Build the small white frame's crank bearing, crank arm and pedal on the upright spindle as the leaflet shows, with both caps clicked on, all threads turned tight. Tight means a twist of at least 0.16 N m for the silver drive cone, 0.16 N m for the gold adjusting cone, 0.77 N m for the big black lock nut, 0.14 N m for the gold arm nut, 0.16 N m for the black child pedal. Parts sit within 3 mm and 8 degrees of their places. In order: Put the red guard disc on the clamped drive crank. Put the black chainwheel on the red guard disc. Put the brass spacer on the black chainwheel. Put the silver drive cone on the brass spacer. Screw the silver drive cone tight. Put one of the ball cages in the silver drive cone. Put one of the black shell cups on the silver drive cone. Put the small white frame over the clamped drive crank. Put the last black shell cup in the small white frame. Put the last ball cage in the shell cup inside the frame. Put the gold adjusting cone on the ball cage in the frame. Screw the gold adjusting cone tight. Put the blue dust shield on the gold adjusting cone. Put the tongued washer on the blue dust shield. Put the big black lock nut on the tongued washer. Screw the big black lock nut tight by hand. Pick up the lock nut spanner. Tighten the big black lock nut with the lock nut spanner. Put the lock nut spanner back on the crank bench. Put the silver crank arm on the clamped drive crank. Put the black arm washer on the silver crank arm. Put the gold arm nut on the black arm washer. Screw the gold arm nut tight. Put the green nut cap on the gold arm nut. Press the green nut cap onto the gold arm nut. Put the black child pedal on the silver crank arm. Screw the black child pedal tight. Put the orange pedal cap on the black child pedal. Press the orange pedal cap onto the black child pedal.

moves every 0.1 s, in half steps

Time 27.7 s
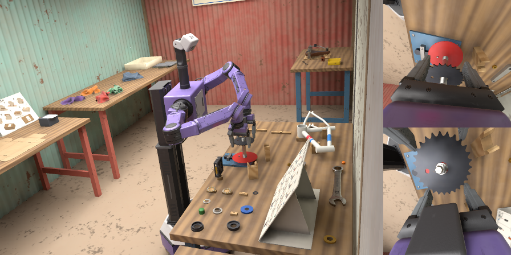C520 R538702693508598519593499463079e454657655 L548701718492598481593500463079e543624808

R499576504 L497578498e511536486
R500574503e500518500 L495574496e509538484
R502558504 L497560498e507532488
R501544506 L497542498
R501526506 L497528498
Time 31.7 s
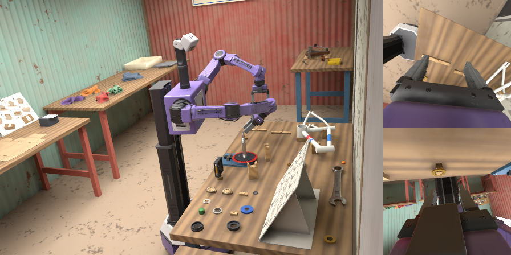C520 R553715778426567505492499400055e531661722 L590691828500600499598500478086e535617890

R521512526502512507500 L500500503
hold
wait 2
R500500500
hold
R497506500
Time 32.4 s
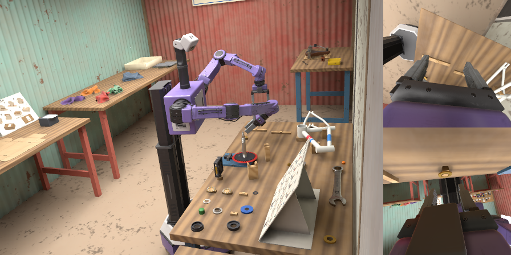C520 R556716782424565510487500401055e531663728 L590691828500600500598500478086e535617890

R494512501
R489524501
R483532502
R480538503
R480538503
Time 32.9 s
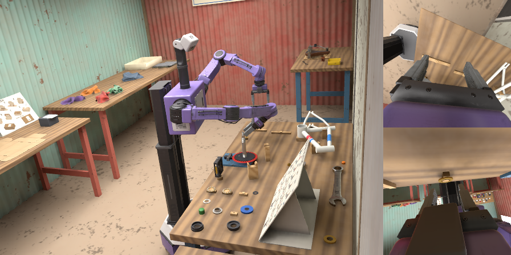C520 R553722782424564510487500401055e531666726 L590691828500600500598500478086e535617890

R484532501
R489522501
hold
R497504500
hold
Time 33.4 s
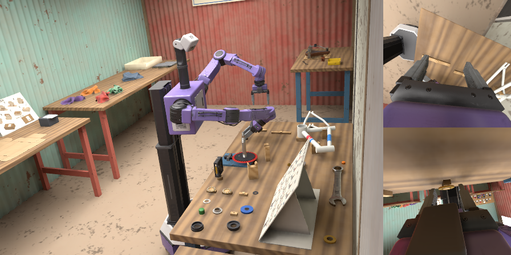C520 R551726782424564510487500401055e530668725 L590691828500600500598500478086e535617890

hold
hold
R502500501502500501460
R502500501502500501460
R500500500500500500460
R498500499500500500490
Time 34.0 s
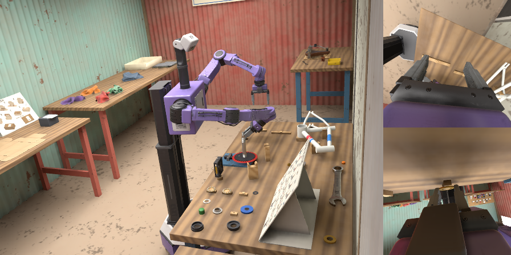C520 R551726783424564510487500401034e530668725 L590691828500600500598500478086e535617890

R498500499500500500490
R500500500500500500490
R499500502
hold
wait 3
R500486500
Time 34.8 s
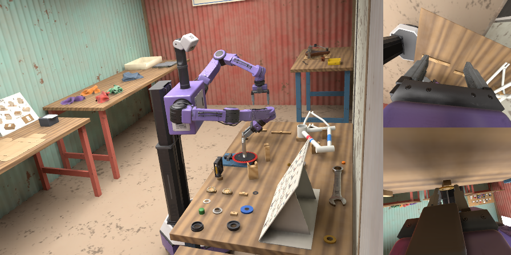C520 R551726782424564510487500401034e530668725 L590691828500600500598500478086e535617889

R500472497500502500500e501490486
R497452478500506500500e498476453
R496438452500512500500e494466422
R496426419502522501500e482454385
R497422395502530501500e468454367
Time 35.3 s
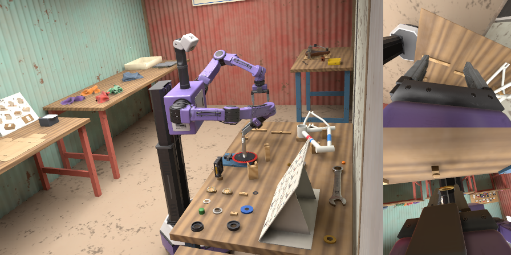C520 R550716775426565516480500402034e529662712 L590692829500600499598500478086e535618890

R495420381502534501500e453450364 Le499498502
R495420375499534502500e444448376
R494420377499532502500e434448389
R496420376500532503500e427452401
R496420376502532501500e424456412
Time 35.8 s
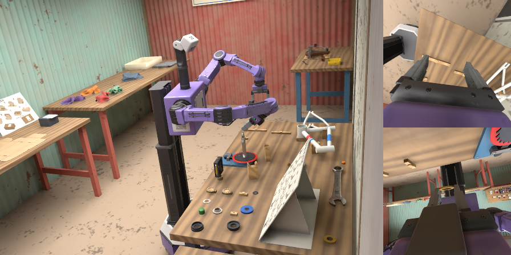C520 R549697747433565535454501411034e516651683 L590691828500600499598500478086e535618889

R496422376500534503500e424460425
R496426376499534502500e426466436
R498434378499532502500 L500500500
R497450382500530500500
R497468385500528500500
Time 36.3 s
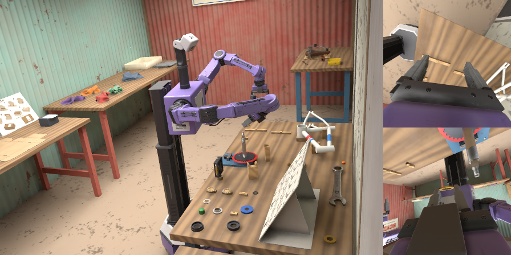C520 R549682722443565551434501425034e498643669 L590691828500600500598500478086e535617889

R497486392500526500500e452498471
R498496400499522502500e461504478
R498500423499516502500
R500500447500510500500
R501500476500506500500
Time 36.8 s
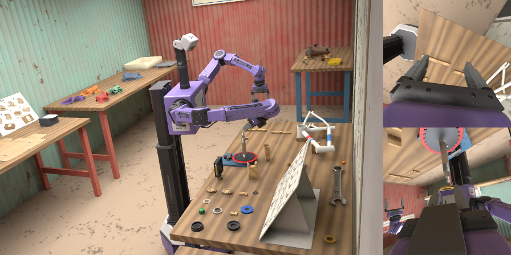C520 R548679699453564561421500438034e490642664 L590691828500600500598500478086e535617889

R500500490
hold
hold
hold
R489506517
R477512533
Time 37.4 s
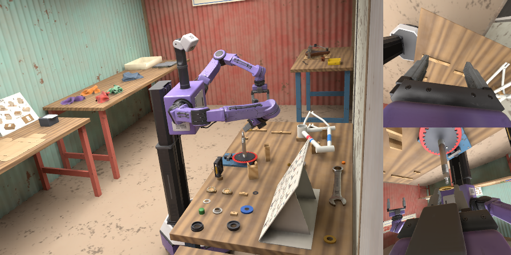C520 R548680698454564561420500439034e489643663 L590691828500600500598500478086e535617889

R468516541
R470516540
R477522530
R485528519
R494534508e498520496
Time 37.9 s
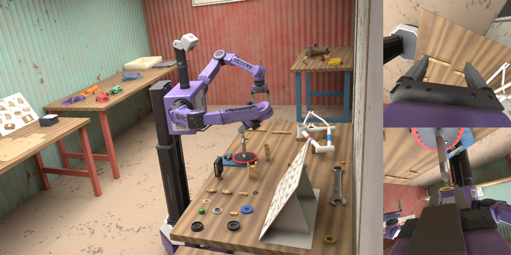C520 R542684706454565561420500439034e484645661 L590691828500600500598500478086e535617889

R498536503e500518497
R500534500e506516499
R500534500e501514498
R500534500500500500500e501518498
R500538500
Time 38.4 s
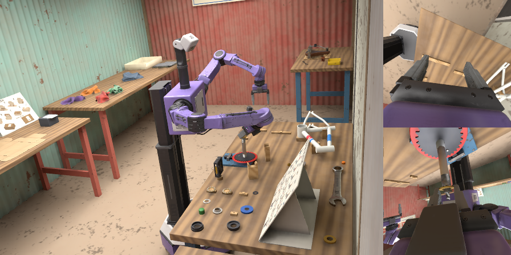C520 R542692707454564561420500439034e484649660 L590691828500600500598500478086e535617889

R500554500
R500570500
R500584500
R500588500
R500584500e512534504 Le499500502
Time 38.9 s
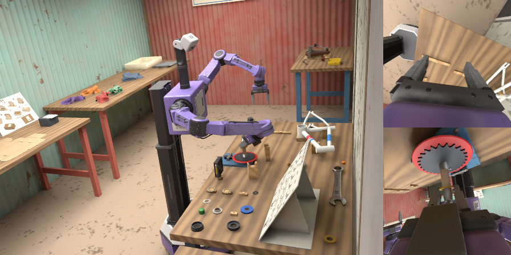C520 R542709707453564561421500439034e486655661 L590691828500600500598500478086e535617889

R500574500e509534504
R500556500
R500538500
R500520500
R500508500
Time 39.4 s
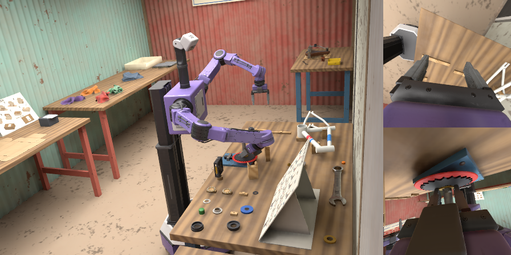C520 R542721707454564561420500439034e488660661 L590691828500600500598500478086e535617889

hold
hold
hold
R500504500500500500517
hold
hold
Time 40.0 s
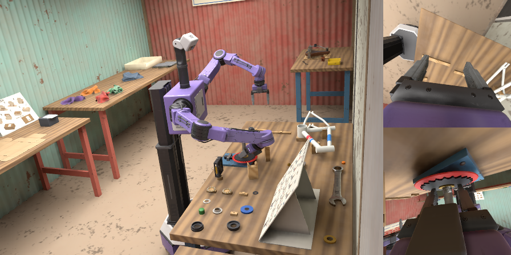C520 R542721707454564561420500440051e488660662 L590691828500600500598500478086e535617889

R498504499
R501500496 L504502491503504500473
R506494489 L510504477507512498500
R517480478 L519508452514528495500
R528462463 L531512420519546492500
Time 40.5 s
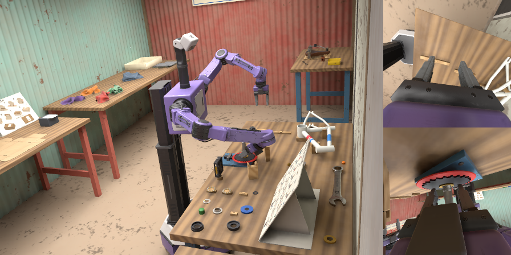C520 R544719704454564561420500439051e489660662 L592692823502600505595500467059e538615884

R534448456495498496500 L540518395524562488500e560494385
R535440454489498491500 L548520378525570484500e559504374
R530430465478500483500 L550520372525572481500e550514375
R521420476463500472500 L551518370523574477500e541520380
R513412487451500462500 L552518369519574475500e534528390
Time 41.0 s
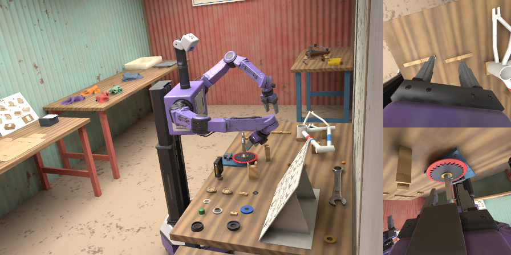C520 R550703695463579549421500439051e489652662 L603697795522596519563501422059e551616856

R510406490443500456500 L554516367516574472500e527532399
R509404492440500454500 L553518364511574469500e520536412
R510406493440500454500 L554518363507574468500e517542422
R508418496449500461500 L554518360506574466500e514548433
R507438498463500472500 L554516360501574466500
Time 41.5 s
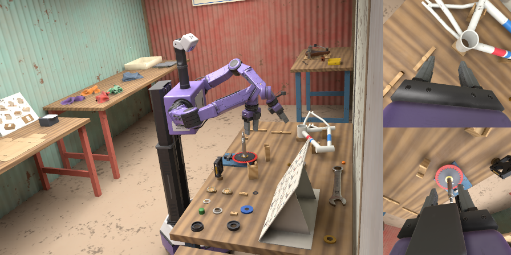C520 R552682694495600507421500439051e478642659 L615701763551586505509500400059e556625835

R504462498478500483500 L551516358498574466500
L551514355494576465500
L548514355490574467500e507564458
L546512361486572469500e508572460
R500500500 L537510382487562475500e502566464
